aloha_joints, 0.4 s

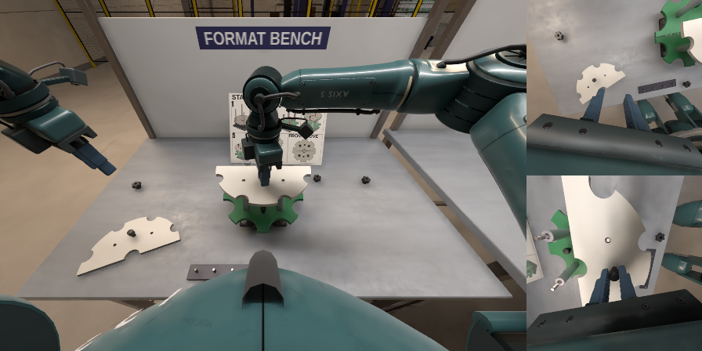R joints 104 15 -98 96 -77 85 155, 419 -1 228, -1 0 -100, -97 -25 0, 17. L joints 139 76 -119 119 -73 93 17, 375 327 309, 13 -6 -99, -42 -91 0, 35. Torso joints 413. Base. Head 0 45. Camera 111 0 543, 71 0 -71, 0 -100 0
[2.421, 1.321, -2.072, 2.083, -1.280, 1.622, 0.304, 0.32, 1.815, 0.269, -1.705, 1.682, -1.338, 1.477, 2.700, 0.15, 0.413, 0.000, 0.000, 0.000, -0.001, 0.785]

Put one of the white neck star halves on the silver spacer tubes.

[2.421, 1.321, -2.072, 2.083, -1.280, 1.622, 0.304, 0.32, 1.802, 0.269, -1.716, 1.690, -1.357, 1.461, 2.702, 0.00, 0.413, 0.000, 0.000, 0.000, -0.001, 0.782]
